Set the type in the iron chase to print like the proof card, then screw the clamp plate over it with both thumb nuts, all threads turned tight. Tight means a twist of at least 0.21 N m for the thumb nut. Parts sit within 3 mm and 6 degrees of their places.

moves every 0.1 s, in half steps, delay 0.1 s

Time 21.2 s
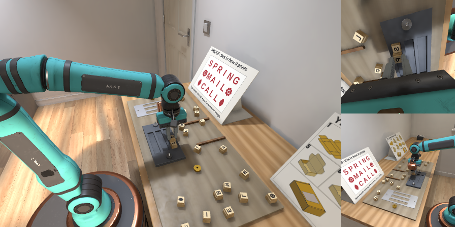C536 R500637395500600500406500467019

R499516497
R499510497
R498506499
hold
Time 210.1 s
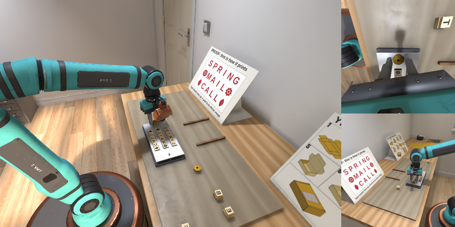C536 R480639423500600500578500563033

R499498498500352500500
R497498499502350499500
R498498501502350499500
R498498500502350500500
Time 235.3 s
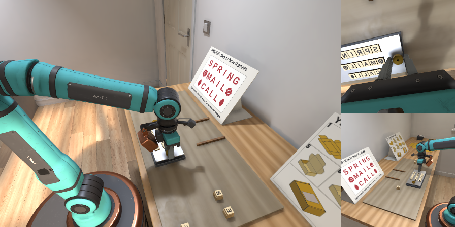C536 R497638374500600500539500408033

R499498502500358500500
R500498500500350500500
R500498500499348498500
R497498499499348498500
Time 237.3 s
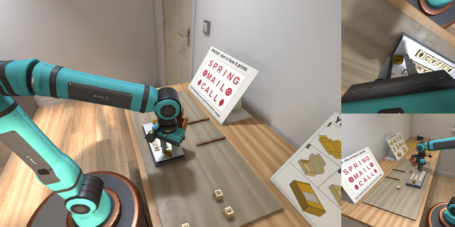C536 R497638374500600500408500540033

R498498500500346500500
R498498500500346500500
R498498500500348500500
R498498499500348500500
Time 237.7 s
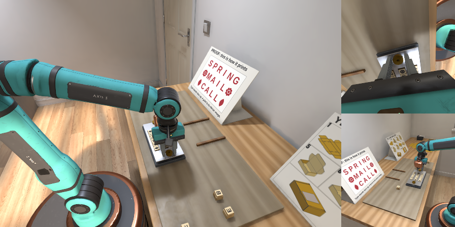C536 R497638374500600500408500461033

R498498499500364500500
R500498500499384501500
R498498501498420501500
R498498501500454500482
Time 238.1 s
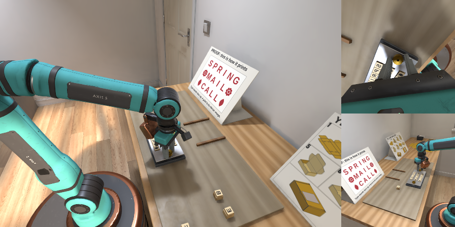C536 R497638374500600500458500409033

R498498501500480500500
hold
hold
R498498500500502500500
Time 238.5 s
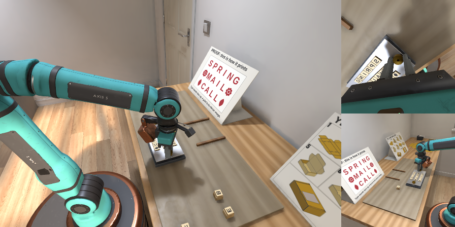C536 R497638374500600500477500403026

R498498500500520500500
R498498500500546500500
R498498500500582500500
R498498501500614500500
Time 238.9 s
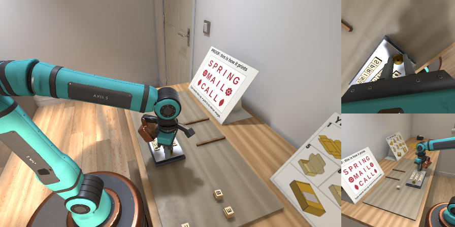C536 R497638374500600500470500405026

R497498499500636500500
R497498499500648500500
R497498500500652500500
R497498500500654500500
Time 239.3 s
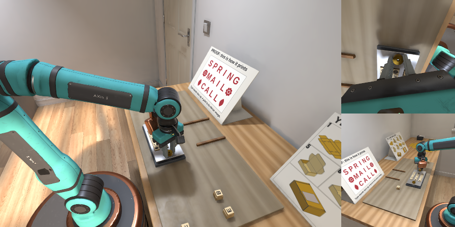C536 R497638374500600500419500441026

R498498499500654500500
R498498500500654500500
R498498500500652500500
R498498500500652500500
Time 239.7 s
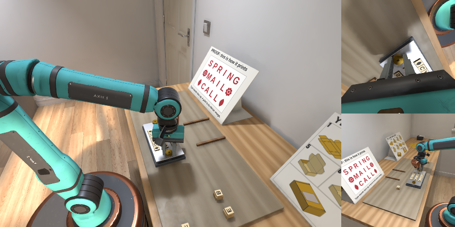C536 R497638374500600500402500518026

R498498501500652500500
R497498499500654500500
R497498500500654500500
R497498501500654500500
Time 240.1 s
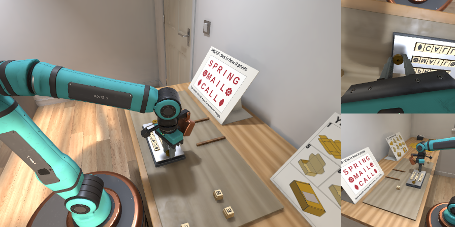C536 R497638374500600500444500583026

R498498499500654500500
R498498500500654500500
R498498500500654500500
R498498500500654500500
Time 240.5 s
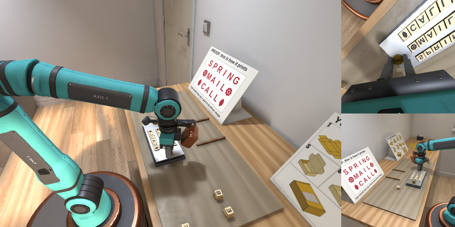C536 R497639374500600501521500598026

R498498501500654500500
R497498500500654500500
R497498500500654500500
R498498499500654500500
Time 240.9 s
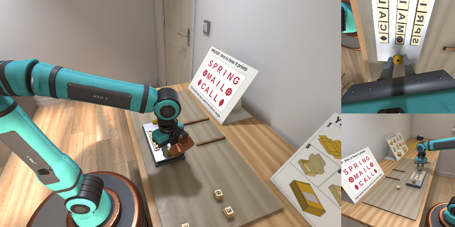C536 R497639374500600500585499552026

R498498499500654500500
R498498500500654500500
R498498500500652500500
R498498501500652500500
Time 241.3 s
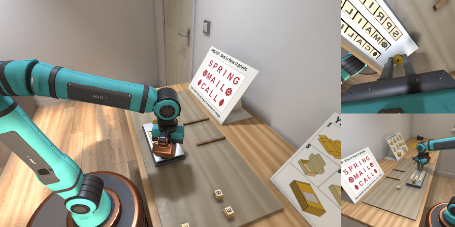C536 R497639374501600500597499474026

R498498501500644500500
R497498500500626500500
R497498500500596500500
R498498499500560500500
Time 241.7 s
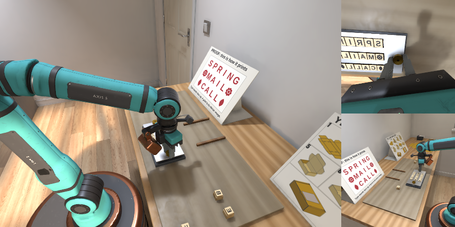C536 R497639374501600500552499415026

hold
hold
hold
hold
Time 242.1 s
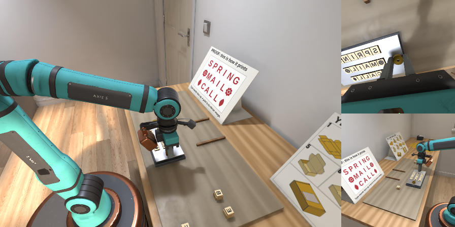C536 R497639374500600500529499404026

hold
R498498499500500500515
R498498499500500500507
hold
hold
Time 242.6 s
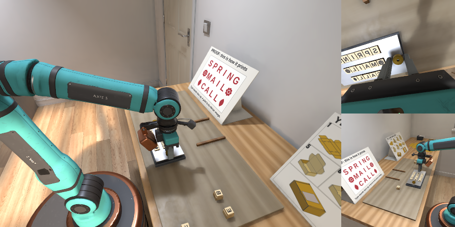C536 R497639374500600500528499404033

R498498499500488500500
R498498499500466500500
R498498499500432500500
R497498501500398500500
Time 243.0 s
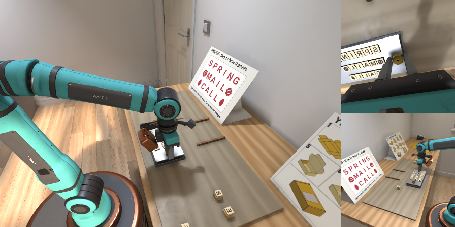C536 R497639374500600500536500407033

R499498502500372500500
R499498502500356500500
R500498500500350500500
R497498500500348500500
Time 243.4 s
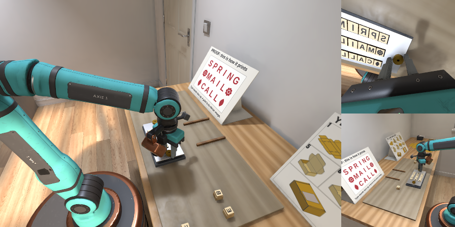C536 R497639374500600500585500447033

R497498499500346500500
R498498501500346500500
R498498500500346500500
R498498500500346500500
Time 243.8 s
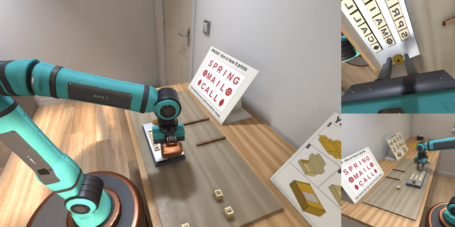C536 R497639374500600500597500525033

R498498499501346498500
R498498499501346498500
R499498499501346499500
R497498500500348500500
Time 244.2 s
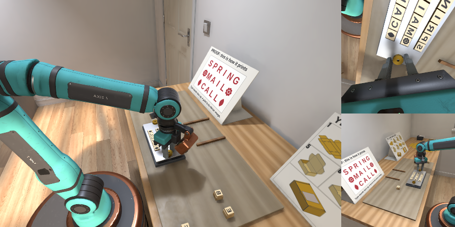C536 R497639374500600500549500587033

R498498501500348500500
R498498500500346500500
R498498500500346500500
R498498500500346500500
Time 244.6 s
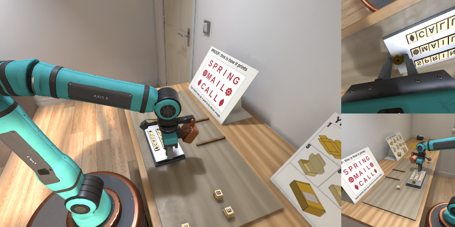C536 R497639374500600500471500596033

R498498499500346500500
R498498499502346501500
R499498499501346501500
R500498500501348502500
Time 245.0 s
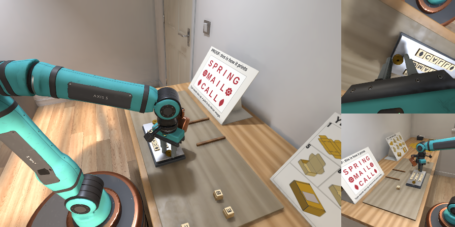C536 R497639374500600500411500545033

R498498501500348500500
R498498500500348500500
R498498500500346500500
R498498500500346500500
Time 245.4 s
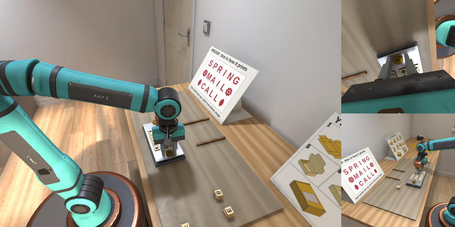C536 R497639374500600500405500468033

R498500499500350500500
R498498499500366500500
R499498499500390500500
R498498501500428500500
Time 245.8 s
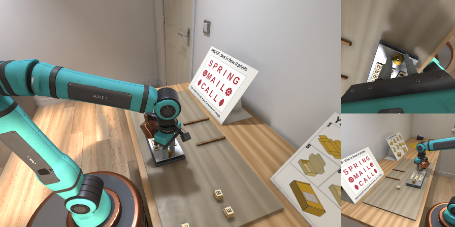C536 R497639374500600500454500411033

R498498501500460500482
hold
hold
hold
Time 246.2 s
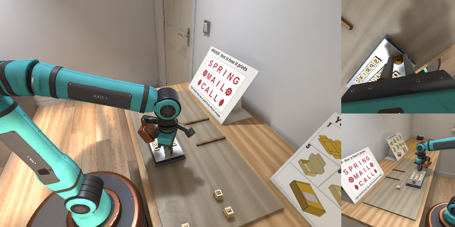C536 R497639374500600500477500403026

R498498500500504500500
R498498500500524500500
R498498500500552500500
R498498501500590500500
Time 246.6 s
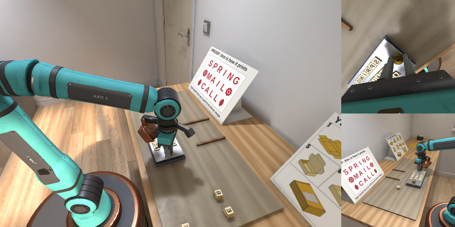C536 R497639374500600500472500404026

R498498501500620500500
R497498499500640500500
R497498499500648500500
R499498499500652500500
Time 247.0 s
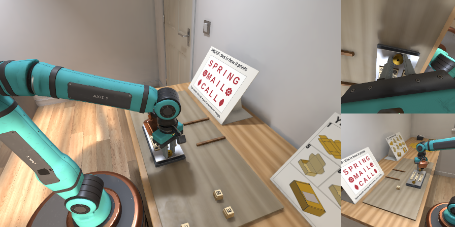C536 R497639374500600500423500437026

R498498499500654500500
R498498499500654500500
R498498500500654500500
R498498500500652500500
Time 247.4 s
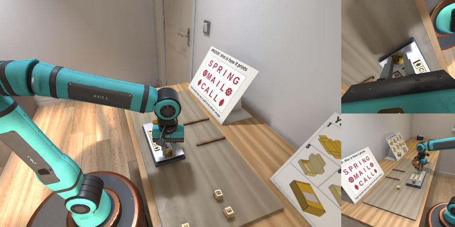C536 R497639374500600500401500512026

R498498500500652500500
R497498499500654500500
R497498500500654500500
R497498500500654500500
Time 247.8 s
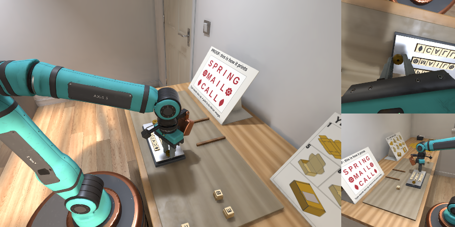C536 R497639374500600500439500579026

R497498501500654500500
R498498499500654500500
R498498500500654500500
R498498500500654500500
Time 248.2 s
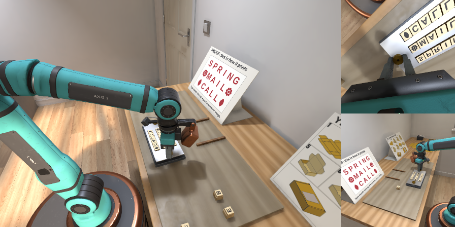C536 R497639374500600500515500599026

R498498501499654498500
R498498501501654497500
R497498500500654497500
R497498500501654498500
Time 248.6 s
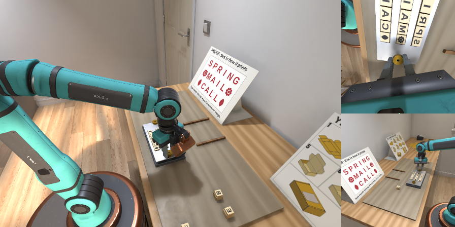C536 R497639374500600500582500557026

R497498501500654500500
R498498499500654500500
R498498500500652500500
R498498500500652500500
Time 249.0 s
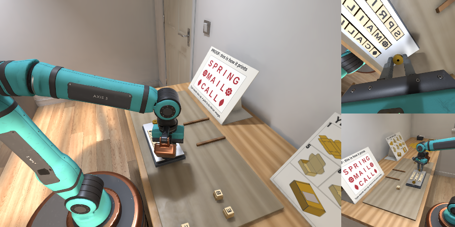C536 R497639374500600500598500480026

R498498501500652500500
R498498501500642500500
R498498501500622500500
R497498500500588500500
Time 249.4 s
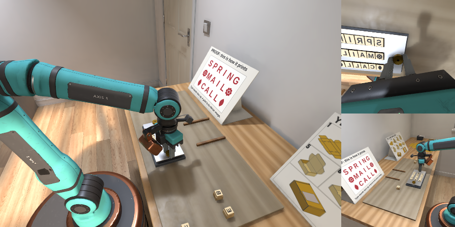C536 R497639374500600500556500417026

R498498499500552500500
hold
hold
hold
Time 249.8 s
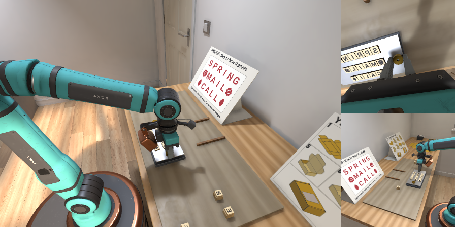C536 R497639374500600500529500404026

hold
R498498499500500500514
R498498499500500500507
hold
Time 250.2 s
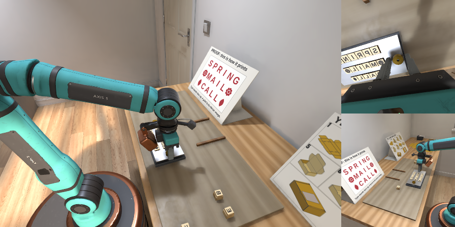C536 R497639374500600500529500404039

hold
hold
R498498499500486500500
R498498499500466500500
R498498499500432500500
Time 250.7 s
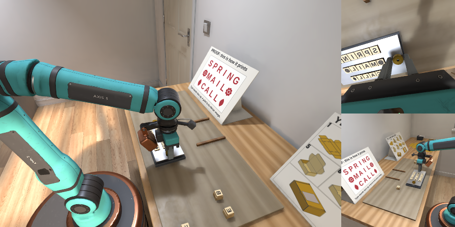C536 R497639374500600500531500405033

R499498502500398500500
R499498502500372500500
R499498502500358500500
R499498499500352500500
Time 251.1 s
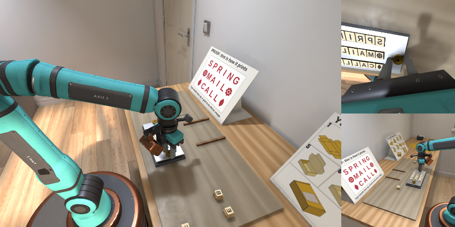C536 R497639374500600500574500432033

R497498500499352498500
R497498499501350497500
R498498501499350498500
R498498500500350500500
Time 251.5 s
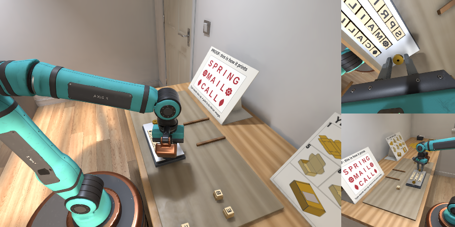C536 R497639374500600500600500504033

R498498500500350500500
R498498499500350500500
R498498499500350500500
R499498499501352499500
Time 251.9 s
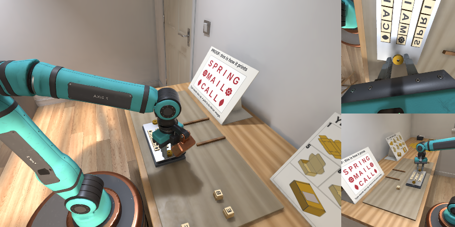C536 R497639374500600500568500573033

R498498501500352500500
R498498501502364499500
R498498501500384500500
R498498500500418500500
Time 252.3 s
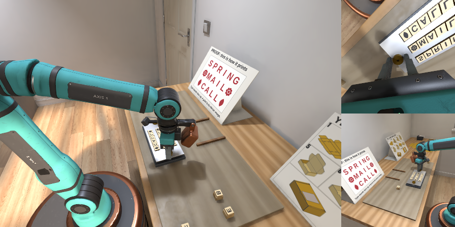C536 R497639374500600500499500600033

R498498500500452500482
hold
hold
hold
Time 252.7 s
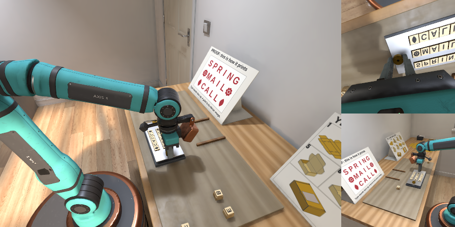C536 R497639374500600500471500596026

hold
R498498499500514500500
R498498499500534500500
R498498499500568500500
R498498500500600500500
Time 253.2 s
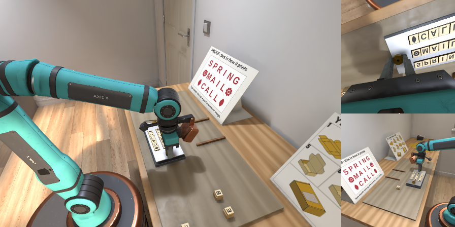C536 R497639374500600500476500597026

R498500500500624500500
R498500500500636500500
R498500500500640500500
R498500501500642500500
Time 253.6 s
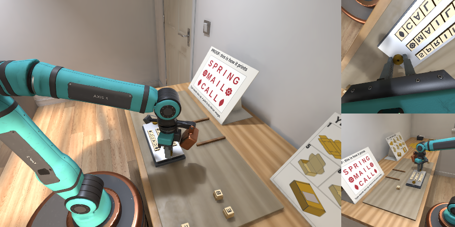C536 R497639374500600500532500595026

R498500501500642500500
R499500498500644500500
R498500499500644500500
R498500499500644500500
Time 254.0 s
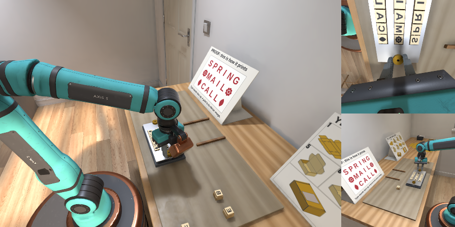C536 R497639374500600500588500548026

R498498499500634500500
R498498500500620500500
R498498500500600500500
R498498498500580500500
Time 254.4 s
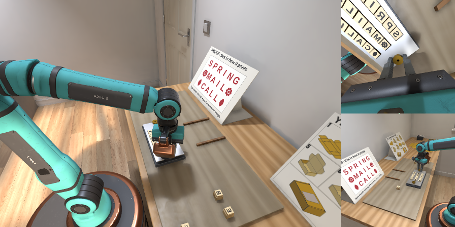C536 R497639374500600500598500479026

R497498499500562500500
R497498499500546500500
R497498499500530500500
R497498499500518500500
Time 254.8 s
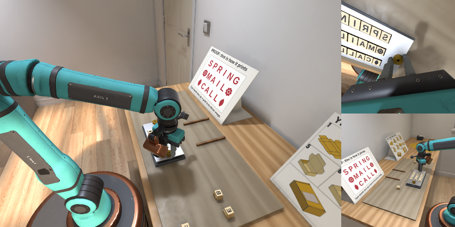C536 R497639374500600500583500444026

hold
hold
hold
hold
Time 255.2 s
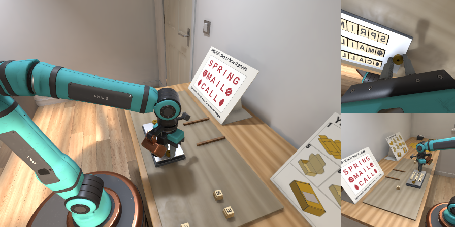C536 R497639374500600500579500438026

R497498500500502500514
R497498500500502500508
R499496498
R500488500
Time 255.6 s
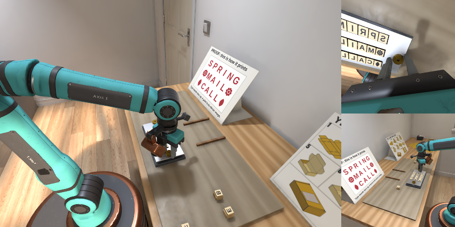C536 R497639374500600500578500438034

R498476501
R495452504
R489430509499498498519
R474410526
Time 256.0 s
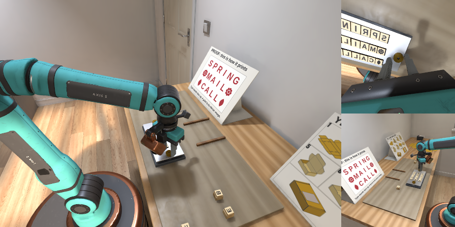C536 R497635374500600500578500438034

R458398547500500500531
R443396563500500500500
R438404570
R440424563
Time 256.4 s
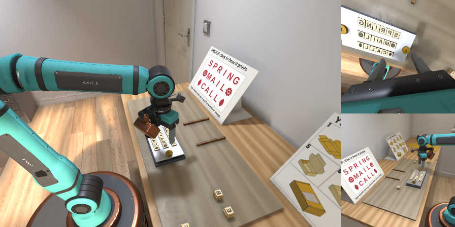C536 R491620381500600499578499438069

R451444551
R469468532
R482484516
hold
